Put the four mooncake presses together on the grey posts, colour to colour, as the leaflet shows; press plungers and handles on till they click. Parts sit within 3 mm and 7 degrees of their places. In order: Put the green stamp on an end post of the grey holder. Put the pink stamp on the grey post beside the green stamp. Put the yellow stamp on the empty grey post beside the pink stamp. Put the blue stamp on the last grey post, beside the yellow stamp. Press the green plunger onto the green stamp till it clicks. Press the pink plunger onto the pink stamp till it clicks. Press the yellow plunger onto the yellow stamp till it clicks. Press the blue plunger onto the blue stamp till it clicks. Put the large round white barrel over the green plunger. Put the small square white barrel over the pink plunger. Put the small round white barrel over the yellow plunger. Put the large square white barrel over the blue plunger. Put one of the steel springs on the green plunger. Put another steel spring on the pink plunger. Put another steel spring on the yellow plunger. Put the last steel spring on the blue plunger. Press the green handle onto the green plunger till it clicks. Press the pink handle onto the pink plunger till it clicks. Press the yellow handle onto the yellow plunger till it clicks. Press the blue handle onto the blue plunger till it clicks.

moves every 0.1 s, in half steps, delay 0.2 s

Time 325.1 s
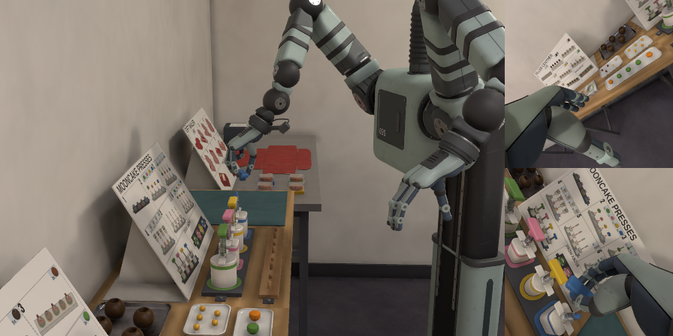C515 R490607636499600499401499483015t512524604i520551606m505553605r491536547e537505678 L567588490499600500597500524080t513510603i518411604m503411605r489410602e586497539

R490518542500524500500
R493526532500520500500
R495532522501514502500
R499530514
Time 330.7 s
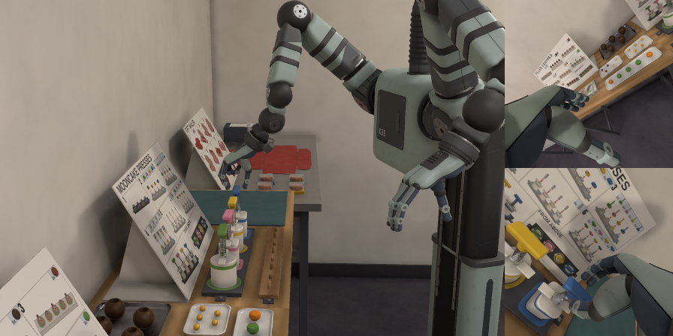C515 R487619648499600499400499509032t512516604i520561605m505561605r492534555e530511675 L567587490499600500597501524080t513510603i518411604m503411605r489410602e586497539

hold
Rt500501500i500499500
Rt500504500i500496500m500496500
hold
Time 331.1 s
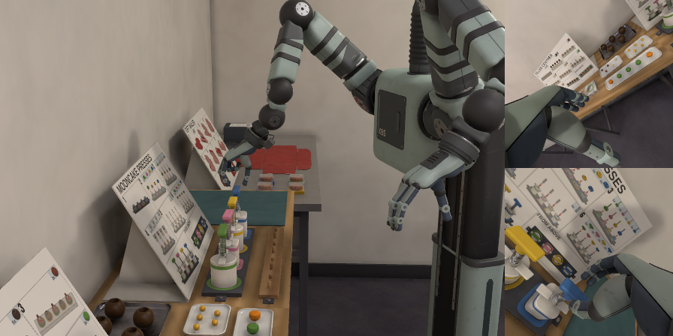C515 R486618647499600499400499509032t512516604i520561605m505561605r492534555e530511675 L567588490500600500597500524080t513510603i518411604m503411605r489410602e586497539

Rt500504500i500496500
Rt500503500i500496500m500496500
Rt500503500i500496500
Rt500503500i500496500m500496500
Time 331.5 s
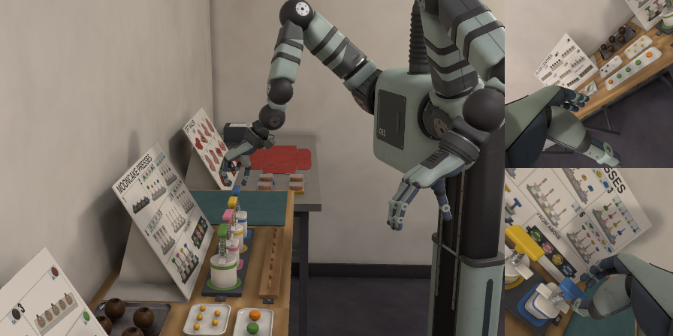C515 R487618648499600499400499509024t512521604i520557605m505557605r492534555e530511675 L567587490499600500597501524080t513510603i518411604m503411605r489410602e586497539

Rt500503500i500496500m500496500
Rt500503500i500496500m500496500
Rt500503500i500496500m500496500
Rt500503500i500495500m500496500
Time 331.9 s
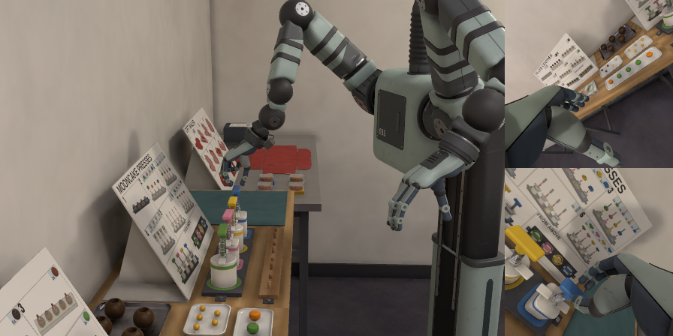C515 R487618647499600499400499509015t512524604i520552605m505552605r492534555e530511675 L567588490499600500597500524080t513510603i518411604m503411605r489410602e586497539

Rt500503500i500495500m500496500
Rt500504500i500495500m500496500
Ri500495500m500496500
Rt500504501m500496501
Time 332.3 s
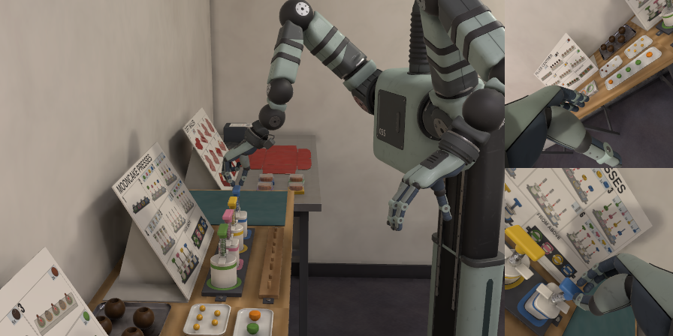C515 R487618647499600499400499509007t513527604i520546605m505547605r492534555e530511675 L567587490499600500597500524080t513510603i518411604m503411605r489410602e586497539

Rt500504500m500496500
Rt500505500
R501506502t500506500
R501514502t500504499i499497499m500498499
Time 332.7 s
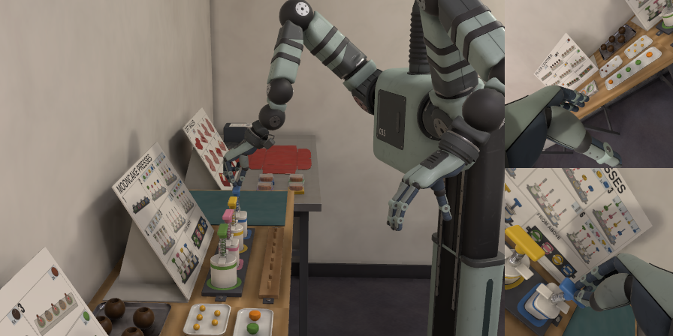C515 R487618647499600499400499509000t513532605i520542605m505542605r492534555e530511675 L567587490499600500597500524080t513510603i518411604m503411605r489410602e586497539

R501518502t501511495i498494497m500494497r500500498
R503520503t502516493i498492497m499492496
R501526504t503519491i498491496m499491495r500500498
R498530504r500500498
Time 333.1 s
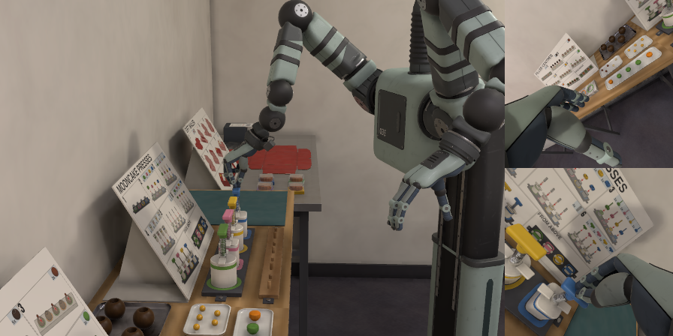C515 R487619647498600499400499509000t512535604i519540605m505541605r492534554e529512674 L568587490499600500597501524080t513510603i518411604m503411605r489410602e586497539

R498530504500500497500i497493497r500500498
R497528505t503516493i496496498r500500498
R495520507r500500498
R495510507i498495497r500500498
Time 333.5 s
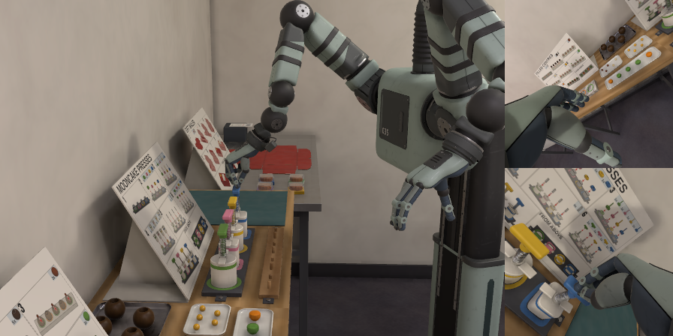C515 R488619647498600499400498508000t511538602i520537604m503539604r492534551e528512674 L568587490499600500597501524080t513510603i518411604m503411605r489410602e586497539

R495498507r500500498
R499490506
R501488504t502505498i499501500m501500499r500500501
Rt501488502i500512502m501511501r500500504
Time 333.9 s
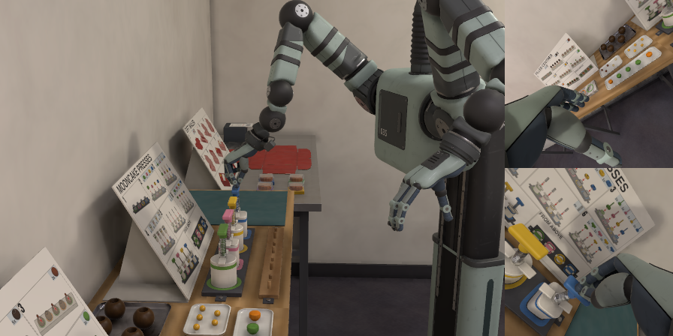C515 R486619647500600499400500508000t512540602i520538604m503539604r492534549e529511675 L567588490500600500597500524080t513510603i518411604m503411605r489410602e586497539

Rt500477503i500521502m501520502r500500506
Rt500477503i501518501m501517501
Ri499513500m501513501
Rm501506500
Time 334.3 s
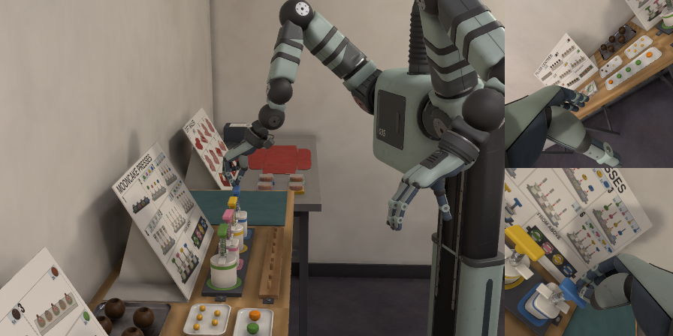C515 R487618647499600499400499509013t513527604i521553606m504553605r492534554e530511675 L567587490499600500597501524080t513510603i518411604m503411605r489410602e586497539

R501500502
hold
hold
R501500502
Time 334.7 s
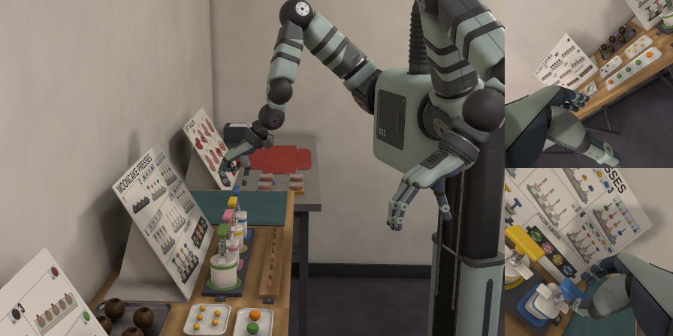C515 R487618647499600499400499509032t513518605i520562606m505562605r492534555e530511675 L567587490500600500597500524080t513510603i518411604m503411605r489410602e586497539

R501510502
R501520502
R501520502
R501514502
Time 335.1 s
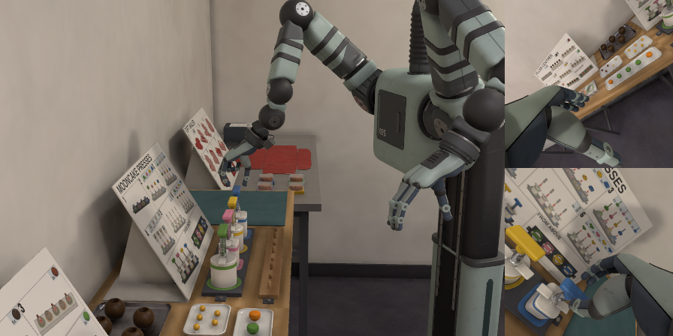C515 R487620647499600499400499509032t513517605i519562606m505562605r492534555e529512674 L567587490499600500597501524080t513510603i518411604m503411605r489410602e586497539

R503508503
hold
hold
Rt500503500i500497500m500498500
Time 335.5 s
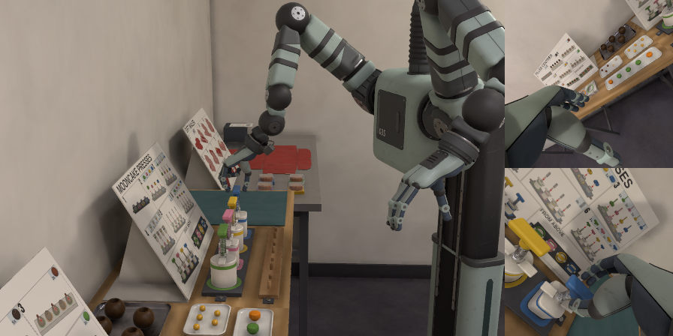C515 R487622647499600499400499509032t513517605i519562606m505562605r492534555e527513674 L567587490500600500597500524080t513510603i518411604m503411605r489410602e586497539

Rt500506500i500494500m500495500
Rt500506500m500495500
Rt500506500i500494500m500495500
Rt500505500i500494500m500495500
